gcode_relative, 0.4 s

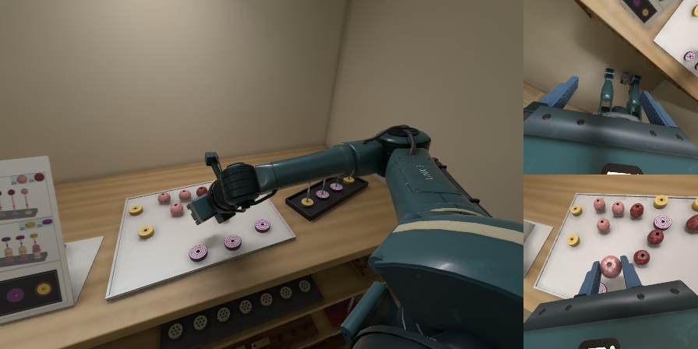R 507 -224 96, 71 7 -70, 9 -100 0, 35. L 376 181 324, 0 0 -100, 0 -100 0, 110. Base. Head -41 31. Camera 97 -59 452, 65 -56 -51, -66 -76 0

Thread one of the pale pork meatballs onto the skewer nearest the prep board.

T1 G91 G1 X-37.0 Y-80.0 Z26.1 A0.0 B-0.1 C-1.8 S30.5
